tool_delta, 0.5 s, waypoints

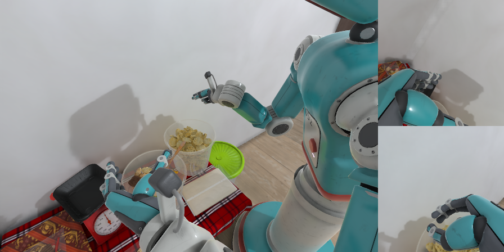R 6 311 550, -88 41 25, 36 23 91, 7, tips 11 24 80, 15 41 82, 4 42 82, -6 27 43, -14 25 39. L -73 178 154, -4 5 100, 97 -25 5, 63, tips 10 8 81, 14 -69 82, 3 -70 83, -8 -70 80, -19 -69 68. Camera 677, -3 62 78, 100 4 0

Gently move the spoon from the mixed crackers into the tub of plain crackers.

R420497536527467552511t500493502i500504501m500502501r500500501l500500501 L500500500500500500500
